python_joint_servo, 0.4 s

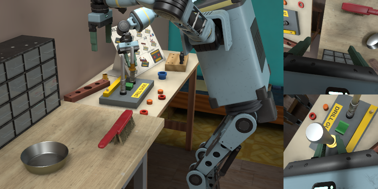R joints 114 24 -114 74 138 -72 80, 493 -78 145, -41 42 -81, 72 70 0, 28. L joints 8 122 23 101 122 -91 22, 408 438 404, 0 0 -100, 0 100 0, 110. Torso joints 455. Base. Camera -208 1658 786, 32 -86 -40, -94 -35 0
right.servo_j([1.984, 0.411, -1.985, 1.286, 2.407, -1.249, 1.402])
right.gripper.move(0.028)
left.servo_j([0.146, 2.133, 0.398, 1.767, 2.137, -1.592, 0.379])
left.gripper.move(0.110)
torso.move(0.455)
base.move(0.000, 0.000, 0.000)

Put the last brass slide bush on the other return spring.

right.servo_j([1.985, 0.411, -1.984, 1.282, 2.407, -1.253, 1.400])
right.gripper.move(0.038)
